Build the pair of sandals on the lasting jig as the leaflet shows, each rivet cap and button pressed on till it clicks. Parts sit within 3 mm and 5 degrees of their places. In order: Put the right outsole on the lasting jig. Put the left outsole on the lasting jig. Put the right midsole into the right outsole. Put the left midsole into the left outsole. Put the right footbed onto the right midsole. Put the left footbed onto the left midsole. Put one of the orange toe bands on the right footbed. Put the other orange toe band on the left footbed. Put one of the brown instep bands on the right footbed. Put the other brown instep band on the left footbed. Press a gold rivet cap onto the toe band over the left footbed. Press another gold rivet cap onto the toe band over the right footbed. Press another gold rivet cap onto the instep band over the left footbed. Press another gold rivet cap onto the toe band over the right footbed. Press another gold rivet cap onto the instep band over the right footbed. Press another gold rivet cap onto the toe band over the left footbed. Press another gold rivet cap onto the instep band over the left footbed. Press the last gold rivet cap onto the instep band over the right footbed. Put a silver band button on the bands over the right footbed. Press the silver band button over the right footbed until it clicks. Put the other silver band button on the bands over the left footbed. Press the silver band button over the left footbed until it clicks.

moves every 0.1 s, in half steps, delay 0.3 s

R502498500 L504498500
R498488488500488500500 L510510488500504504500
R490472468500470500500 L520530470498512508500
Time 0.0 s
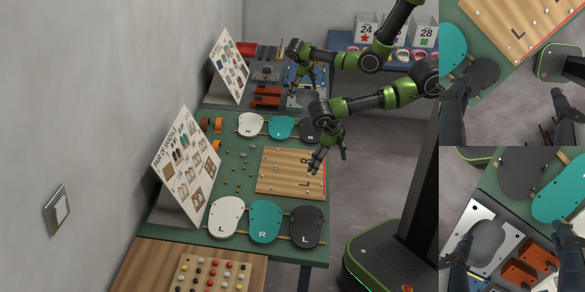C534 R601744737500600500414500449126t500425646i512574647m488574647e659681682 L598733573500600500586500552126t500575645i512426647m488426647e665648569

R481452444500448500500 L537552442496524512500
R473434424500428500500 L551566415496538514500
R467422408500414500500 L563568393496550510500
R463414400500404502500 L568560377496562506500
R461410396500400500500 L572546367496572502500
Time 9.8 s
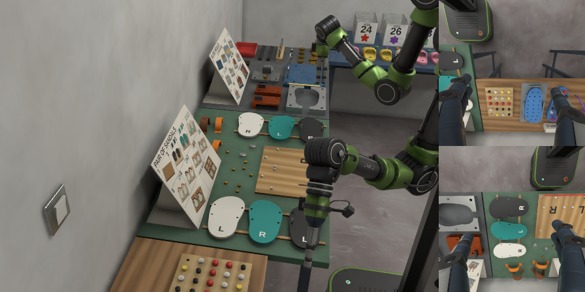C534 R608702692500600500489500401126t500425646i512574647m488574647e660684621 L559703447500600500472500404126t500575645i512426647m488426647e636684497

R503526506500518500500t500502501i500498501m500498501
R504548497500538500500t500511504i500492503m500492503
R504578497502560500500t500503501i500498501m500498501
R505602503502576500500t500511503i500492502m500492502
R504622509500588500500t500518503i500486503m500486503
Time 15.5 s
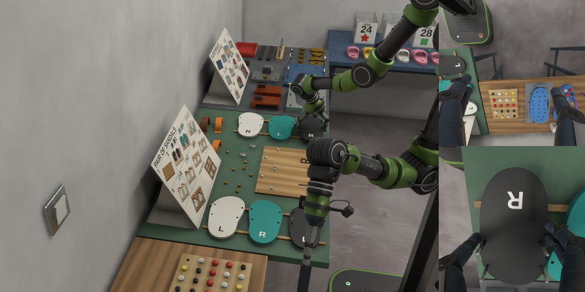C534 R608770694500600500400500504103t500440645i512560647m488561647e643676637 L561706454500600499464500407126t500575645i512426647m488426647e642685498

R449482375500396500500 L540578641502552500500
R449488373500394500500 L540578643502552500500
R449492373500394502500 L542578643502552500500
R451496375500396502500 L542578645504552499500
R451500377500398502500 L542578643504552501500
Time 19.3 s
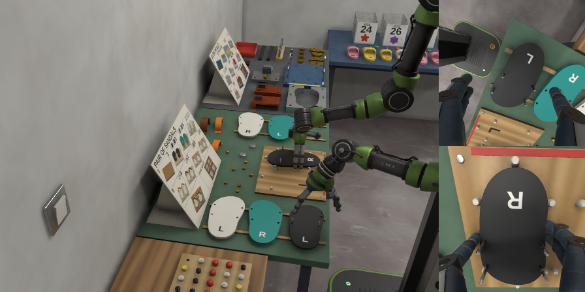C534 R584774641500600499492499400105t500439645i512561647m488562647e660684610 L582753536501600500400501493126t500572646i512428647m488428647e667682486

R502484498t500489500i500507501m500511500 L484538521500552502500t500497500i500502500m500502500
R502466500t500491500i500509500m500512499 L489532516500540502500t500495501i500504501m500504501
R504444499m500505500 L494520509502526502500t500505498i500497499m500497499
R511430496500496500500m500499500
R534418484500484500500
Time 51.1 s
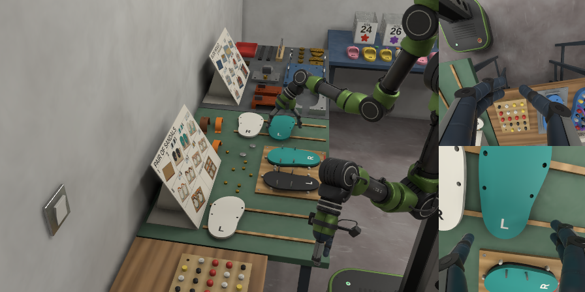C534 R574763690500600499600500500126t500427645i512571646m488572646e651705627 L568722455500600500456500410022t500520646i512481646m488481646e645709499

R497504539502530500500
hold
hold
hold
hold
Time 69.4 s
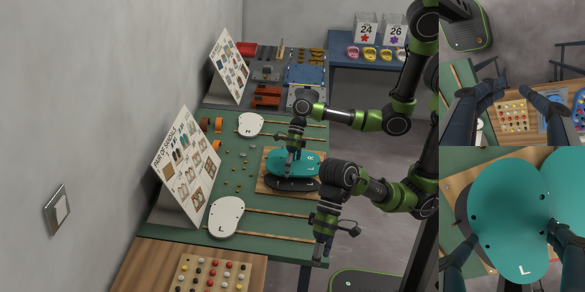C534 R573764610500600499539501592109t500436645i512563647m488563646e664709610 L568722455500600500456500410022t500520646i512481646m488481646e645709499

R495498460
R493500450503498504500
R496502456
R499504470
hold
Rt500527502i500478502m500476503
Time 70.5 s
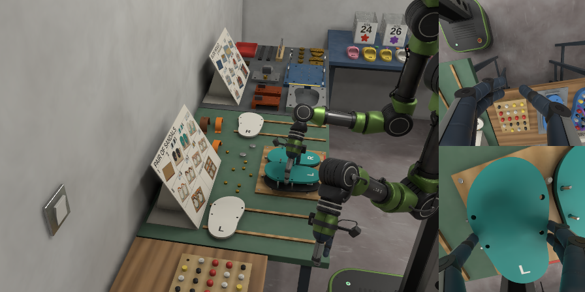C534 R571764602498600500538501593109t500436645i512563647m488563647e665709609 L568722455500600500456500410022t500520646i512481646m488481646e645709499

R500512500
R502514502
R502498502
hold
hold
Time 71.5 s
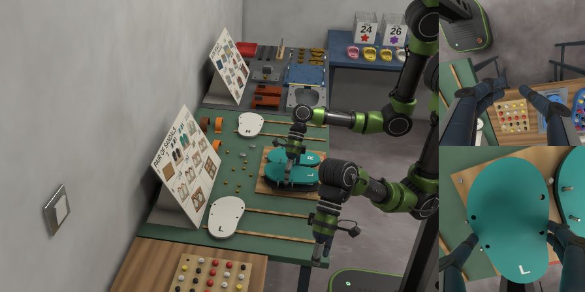C534 R571765602498600500537500593109t500436645i512563647m488563647e664709609 L568722455500600500456500410022t500520646i512481646m488481646e645709499

hold
R502504500
R502504498
R504504497498500500500
hold
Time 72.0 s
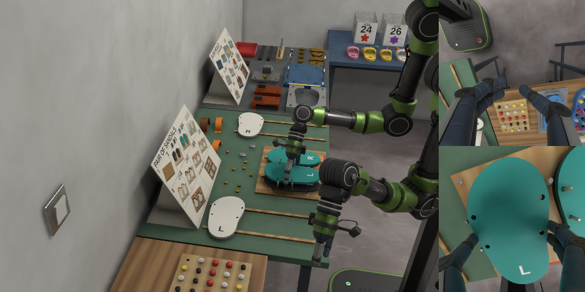C534 R571765602498600501538500593109t500437645i512563647m488563647e665709609 L568722455500600500456500410022t500520646i512481646m488481646e645709499

hold
R504504499
R506504499
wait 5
R506504501
hold
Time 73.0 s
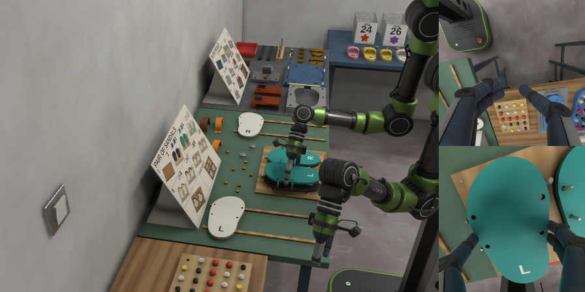C534 R571765602497600501537500593109t500437645i512563647m488563647e665709609 L568722455500600500456500410022t500520646i512481646m488481646e645709499

hold
R507506503
R505506503
hold
R503506504
hold
R502504502
hold
hold
R502506502498500500500
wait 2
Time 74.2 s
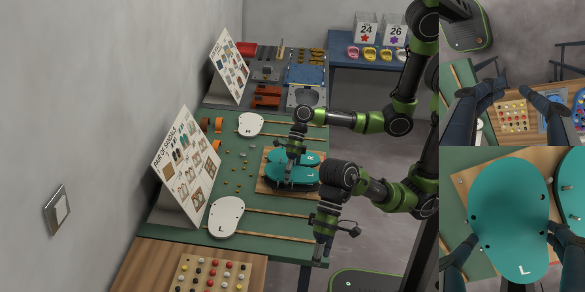C534 R571765602498600501538500593109t500436645i512563647m488563647e665709609 L568722455500600500456500410022t500520646i512481646m488481646e645709499

hold
R498504502
hold
R498504500
R500504498
hold
R504504497
hold
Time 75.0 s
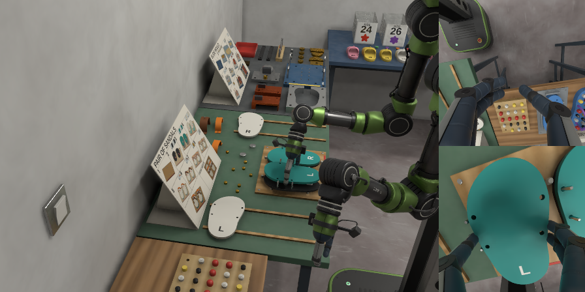C534 R571765602498600500538500593109t500437645i512563647m488563647e665709609 L568722455500600500456500410022t500520646i512481646m488481646e645709499

R506504497
R506504499
R508504499
hold
R506504499498500498500
Rt500528502
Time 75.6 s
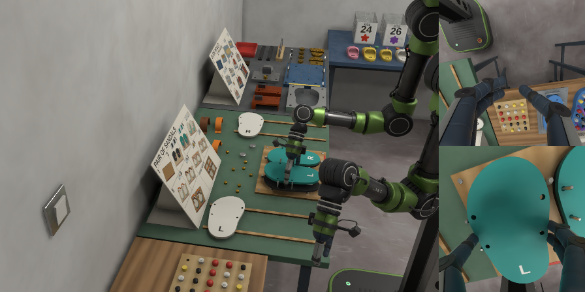C534 R571765602498600501538500593109t500437645i512563647m488563647e665709609 L568722455500600500456500410022t500520646i512481646m488481646e645709499

hold
hold
R506506501498500500500
R508506501
R509506503
R507506505498500500500
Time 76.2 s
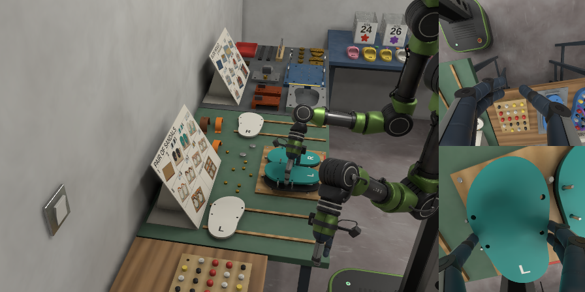C534 R571765602498600500537500593109t500437645i512563647m488563647e665709609 L568722455500600500456500410022t500520646i512481646m488481646e645709499

R505506505
R503506506
R501506504
R499506504
R498506502
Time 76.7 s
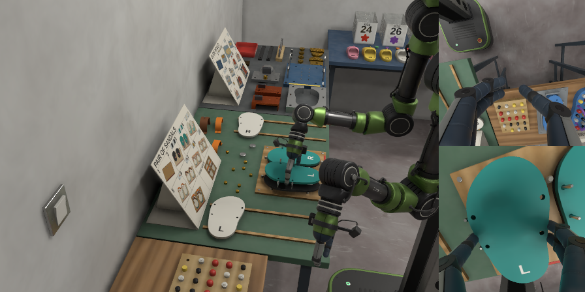C534 R572765602498600500537501593109t500436645i512563647m488563647e665709609 L568722455500600500456500410022t500520646i512481646m488481646e645709499

R498506502
hold
hold
hold
hold
hold
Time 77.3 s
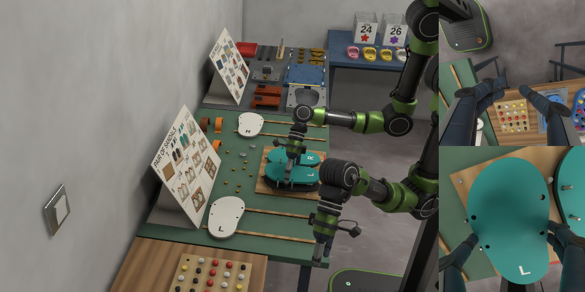C534 R571765602498600500538501593109t500437645i512563647m488563647e665709609 L568722455500600500456500410022t500520646i512481646m488481646e645709499

R496504501
R494504499
hold
R497504496
R503504495
R505504495
R507504495
R509504496
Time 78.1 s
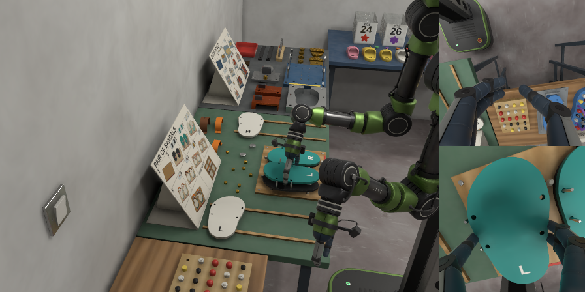C534 R570765602498600500538501593109t500437645i512563647m488563646e664709609 L568722455500600500456500410022t500520646i512481646m488481646e645709499

R510504498
R511506502
hold
Rt500529502i500479502m500477502
R506504501
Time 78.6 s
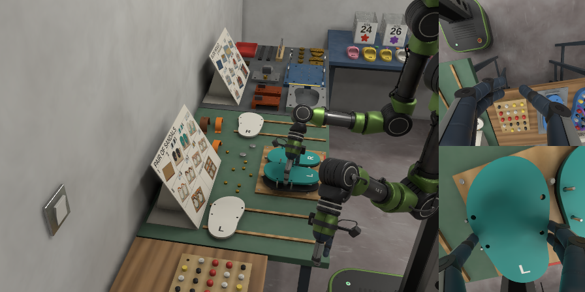C534 R571765601498600500537501593109t500437645i512563647m488563647e665709609 L568722455500600500456500410022t500520646i512481646m488481646e645709499

hold
hold
R509506503
R511506504
R511506506
R507506507
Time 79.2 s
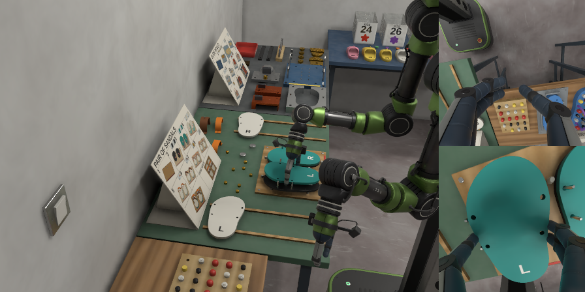C534 R571765602498600500537501593109t500437645i512563647m488563646e665709609 L568722455500600500456500410022t500520646i512481646m488481646e645709499

R505506507
R501506508
R499506506
R497504505
R496504501
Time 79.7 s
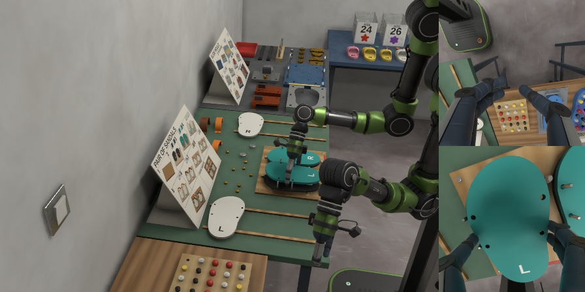C534 R572765602498600500537501593109t500437645i512563647m488563646e666709609 L568722455500600500456500410022t500520646i512481646m488481646e645709499

R496504499
hold
hold
hold
hold
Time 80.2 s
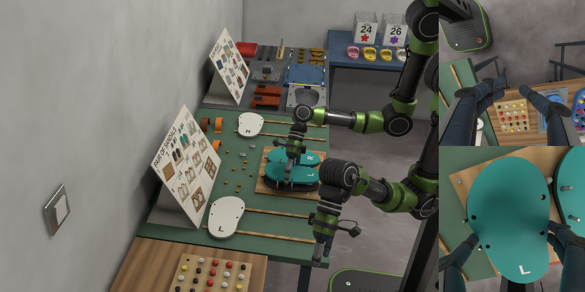C534 R571765603498600500538501593109t500437645i512563646m488564646e665709609 L568722455500600500456500410022t500520646i512481646m488481646e645709499

hold
R504498513
R507490527500500502500
R510490543
R511490549
R511494539500500500500
R508498523
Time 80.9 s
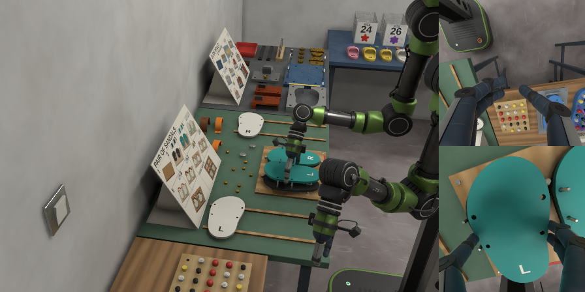C534 R571765605498600500537501593109t500437645i512564646m488564646e665709609 L568722455500600500456500410022t500520646i512481646m488481646e645709499

hold
hold
hold
hold
hold
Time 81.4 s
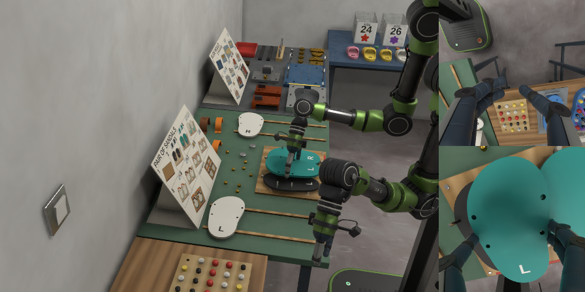C534 R573764611497600500538501593109t500437645i512564646m488564646e665709609 L568722455500600500456500410022t500520646i512481646m488481646e645709499

R508480523500502500500 L514514524500484502500t500508499i500491500m500492500
R517464548502506498500 L525530550503468504500t500516499i500483500m500483500
R524454585502508498500 L539550582505448507500t500524500i500476500m500476500
R531458614502510498500 L551564603510434508500t500527500i500473500m500473500
R533468636500510498500 L559574615512424510500t500528500i500471500m500472500
R533478647500512498500 L566578620514420512500t500528500i500473500m500473500
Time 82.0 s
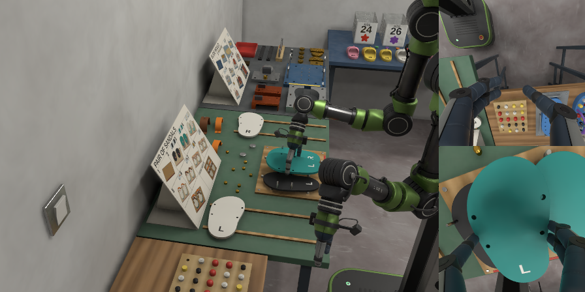C534 R574760616498600501540500592109t500437645i512564646m488564646e666709610 L571726461498600502469501405049t500534645i512468647m488468647e651709501

R530484641500512498500 L573580621517420515500t500523500i500478500m500477500
R527488627500510498500 L581582620521422516500i500485499
R522492602502508498500 L586582617526424520500m500492499
R516494576 L592580613528424519500
R511496547 L590582614532418519500m500499500
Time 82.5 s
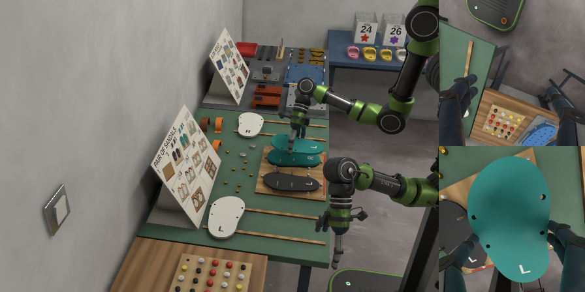C534 R580755641499600500546501589109t500437645i512564646m488564646e663709612 L582740483488599507516509402121t500571646i512432647m488432647e666707502

L584582615535410514500
L570576617538404505500
L554566618538400497500
L535548624536398487500
R500500500 L518532631535396479500
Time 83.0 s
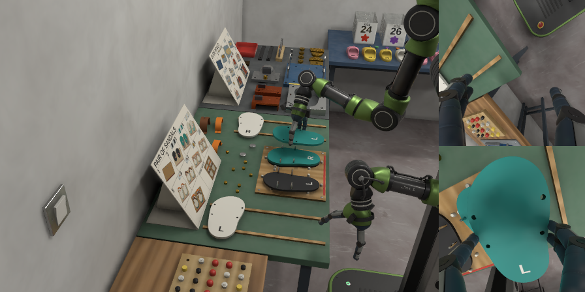C534 R583754653500600500548500588109t500437645i512564646m488564646e659708616 L598756506469594514562531428126t500574646i512428646m488427647e687700492

L495514639530396472500
L475500645524398465500
L454486651520400462500
L440476653516400463500
L430466653512402465500
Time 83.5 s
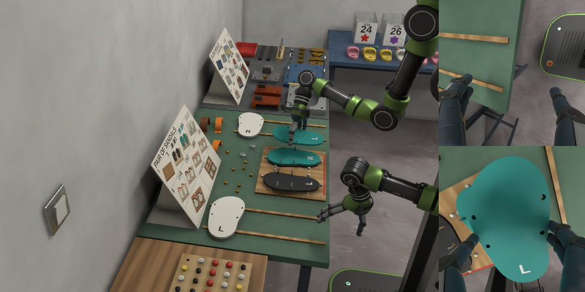C534 R583755653500600501548500588109t500437645i512564646m488564646e659708616 L602764534469595509595531500126t500574646i512428646m488427647e676703483

L426462652509404470500
R504498499 L424460650506404477500
L422462650505404481500
L420468651502404487500
L419478649501406492500
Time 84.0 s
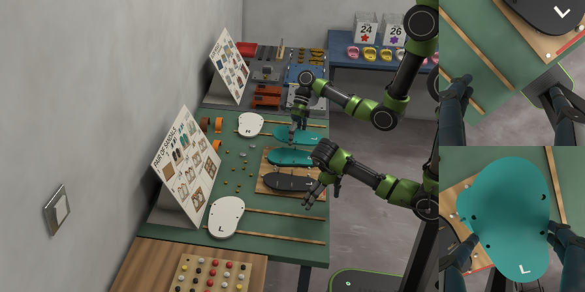C534 R583755654500600501548500588109t500437645i512564646m488564646e659708616 L590760563488599500577510563126t500574646i512428646m488427647e651709498

L425494636499414496500
L432508618500424498500
L445518591500440500500
R502498498 L459522566500454502500
L475516539
